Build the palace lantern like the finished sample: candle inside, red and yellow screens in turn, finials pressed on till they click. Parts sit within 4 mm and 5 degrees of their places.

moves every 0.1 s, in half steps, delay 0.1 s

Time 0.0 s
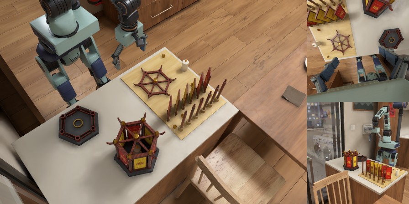C558 R485713435500600500432500427138e418610481

hold
R500494500
R500482500e500482500
R500472500e500468500
R500472500e502468499
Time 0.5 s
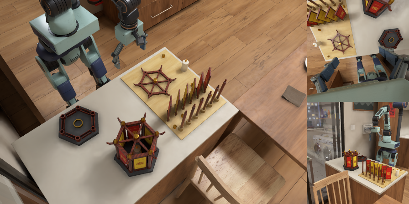C558 R485710435501600500432500427138e418609481

R500486500e500484500
hold
hold
hold
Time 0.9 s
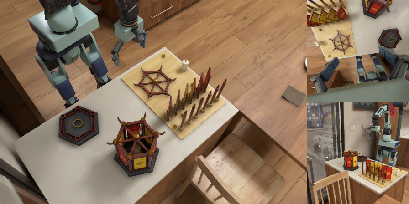C558 R485707435500600500432500427138e418605481

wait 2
B500504499
B501509498
R501500502 B502514497
B502518496
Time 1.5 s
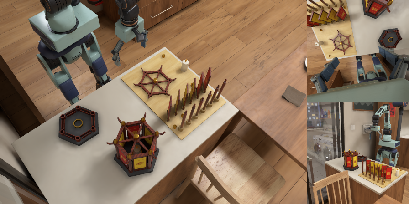C558 R486707436501600500432500427138e419605482

B503523495
B503527494
B504530493
B504533493
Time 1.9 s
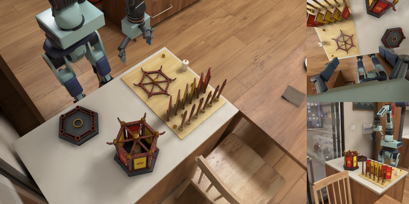C558 R492707440501600500431500428138e426605488

B504535493
B504536492
B504536492
B504536492
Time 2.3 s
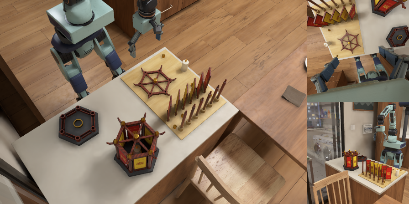C558 R503707448501600500429500429138e437605497

B504536492
B504535492
B504533492
B504530493
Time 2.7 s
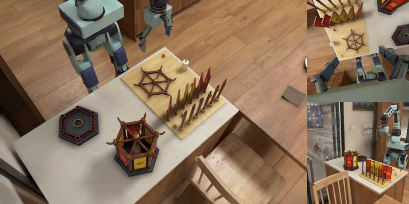C558 R513707455500600500428500431138e449605506

B503527494
B503523495
B502518496
B502513497
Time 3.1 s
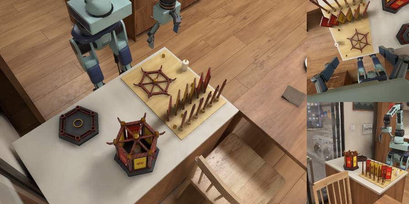C558 R522707461500600500426500432138e458605512

B501508498
B500504499
hold
hold
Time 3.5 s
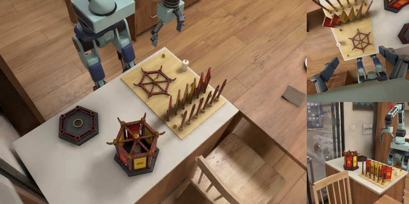C558 R524707462500600500426500433138e462605515

hold
hold
hold
R507512506500500500495
R518528514500498500482
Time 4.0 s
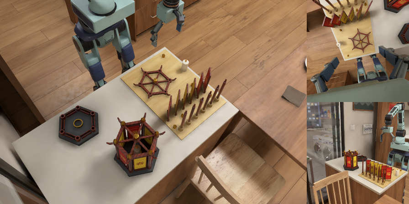C558 R524707462500600500426500433138e461605515

R532550527
R546570536500496500474
R553582542
R554586543500496500478
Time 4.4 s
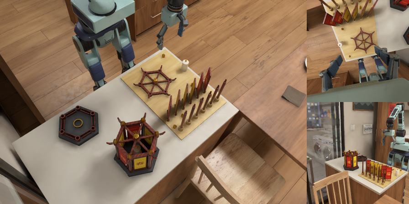C558 R531717468500600500427500432113e467607512

R554584543499496498500
R554586543499496498477
R554586543499496498500
R554586543499496498476
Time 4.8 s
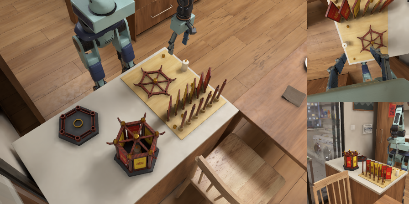C558 R542736477500600500429500430085e479613507

R554584543499494498500
R553584542499496498484
R542578533499496498500
R529568524
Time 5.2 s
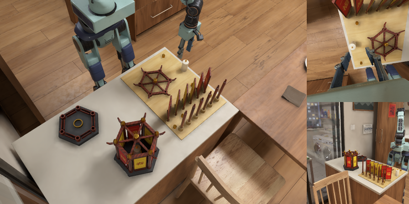C558 R554755487500600500431500427055e495623505

R514550511
R506534504
R502516499
R498506501
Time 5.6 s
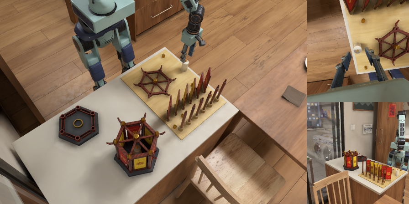C558 R558766490500600499432500427055e502630505

hold
R500500500
hold
hold
hold
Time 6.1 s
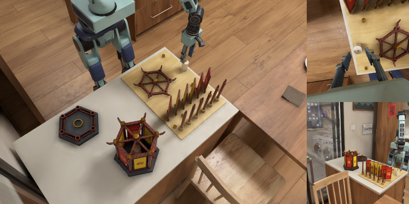C558 R558767490501600499432500427055e503631505

R500512500
R500528500
R500544500
R500550500
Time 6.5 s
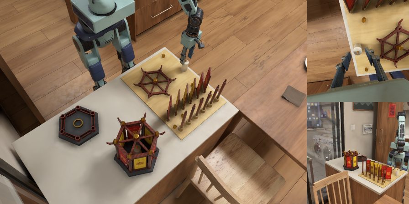C558 R558771490501600500432500427055e504632504

R502540499
R502526499
R500512500
hold
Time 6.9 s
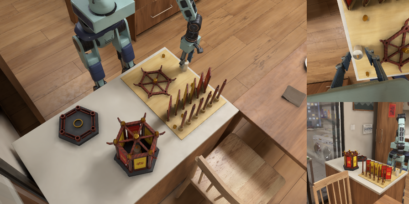C558 R558779490501600500432500427055e508638503

hold
R500500500500500500473
hold
hold
hold
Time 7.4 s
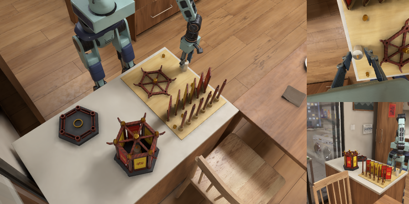C558 R558779490501600500432500427044e508638503

hold
hold
hold
R500500500500500500490
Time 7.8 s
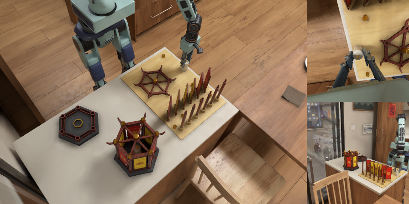C558 R558779490501600500432500427035e508638503

hold
hold
hold
hold
R500486500
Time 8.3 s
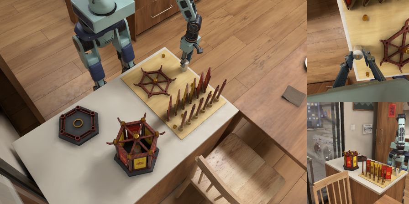C558 R558779490501600500432500427034e508638503

R499470498
R494456496
R484454490500502500500
R463466473500508500500
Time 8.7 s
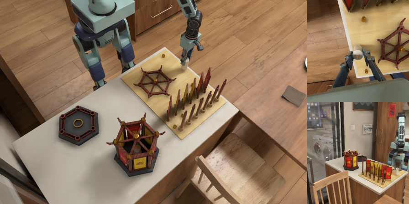C558 R557772489501600499432500427034e505634504

R438482458501512502500
R423490448501514502500
R416490442500516500500
R413488441500516500500
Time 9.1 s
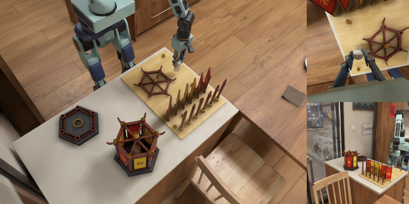C558 R544768480501600499425500433034e497628501

R411488438501516502500
R412490440501516502500
R412492440499516503500
R412494440498516501500
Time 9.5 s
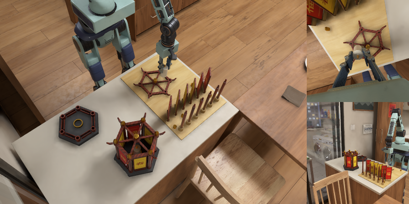C558 R525766467501600500418500443034e486623494

R410494441500516500500
R410496441500516500500
R412498440500516500500
R412500440501516502500
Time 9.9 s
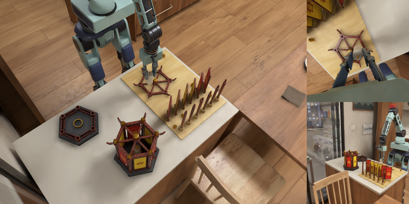C558 R505765453501600499412501453034e475620489

R412500440499516503500
R412500440498516501500
R412500440500516500500
R411500438500516500500e445510468
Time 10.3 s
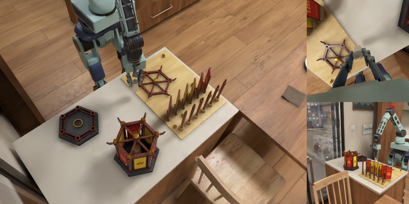C558 R486765440501600499407500464034e466621483

R412502440498516501500
R412500440498516501500
R413500441500516500500
R412500440500516500500
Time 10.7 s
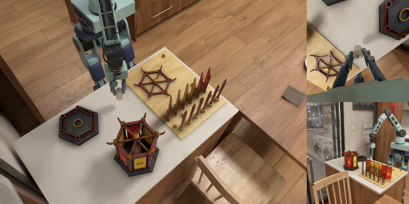C558 R467765427501600499403500476034e454623476

R409502439498516501500
R412500440498516501500
R413500441498516501500
R412500440498516501500
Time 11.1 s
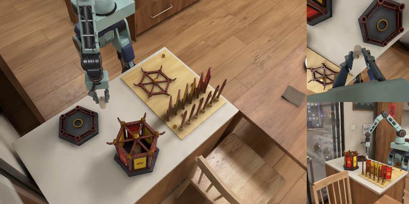C558 R448765413501600499401501488034e444627470

R412502440500516500500
R415500441500516500500
R418502443499514503500
R435510455498512501500
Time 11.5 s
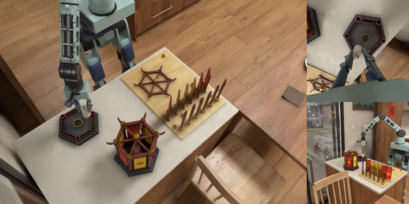C558 R429765400501600499400501500034e435634464

R452522469498508501500
R474526483498504501500
R490524493
R502516499
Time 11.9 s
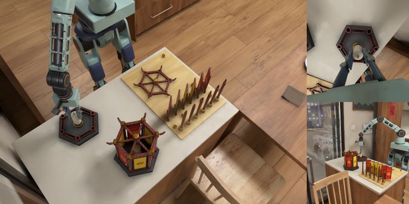C558 R420770394500600499400501505034e430641460

hold
R500502500
hold
hold
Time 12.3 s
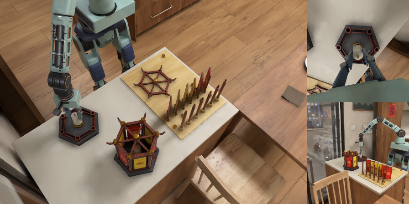C558 R420771394500600499400500505034e430643459

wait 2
R501504497
R500510496
R499518498
R500522500
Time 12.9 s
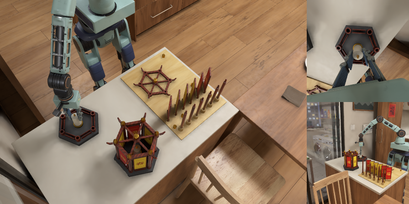C558 R421772394500600499400500505034e430644458

R500524500
R500526500
R500520500
hold
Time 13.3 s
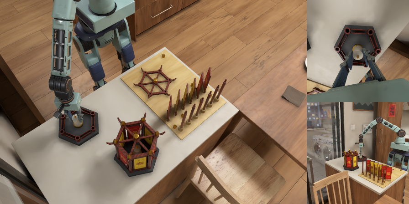C558 R421776394500600499400500505034e430646457

hold
R500510500
R500504500500500500520
R500502500
hold
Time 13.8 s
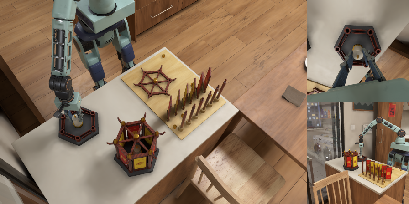C558 R421776394500600499400500505035e430646457

hold
hold
hold
R500486500
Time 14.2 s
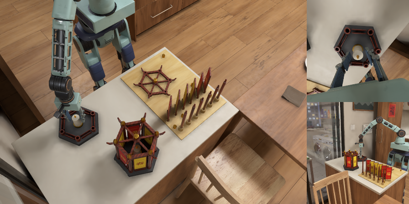C558 R421776394500600499400500505055e430646457

R500468500
R504446500
R516434501500500500497
R540432501
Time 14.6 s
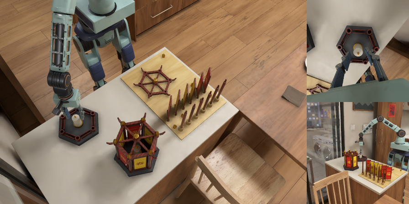C558 R421768394500600498400500505055e431642460

R565438502498500501500
R581440504497500499500
R588438505497500499500
R588436505497500499500
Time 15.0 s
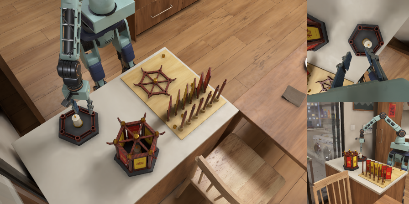C558 R436754395500600496400500505052e438632466

R588438505498500501496
R593444505498500501500
R597450503496500500495
R599460504
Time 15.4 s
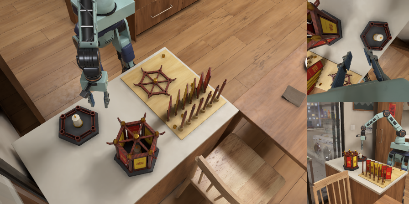C558 R455741396500600494400500505046e448625473

R604470504497500499500
R606482505496500500500e538498511
R609490506496500500497
R609496506
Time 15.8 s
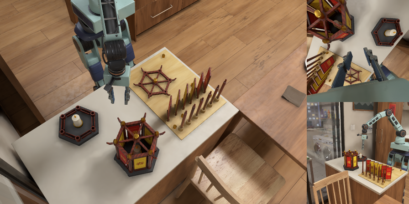C558 R478735397499600491400500505044e457623477

R608502504497500499500
R610502504496500500500
R609500506496500500497
R609500506496500500500
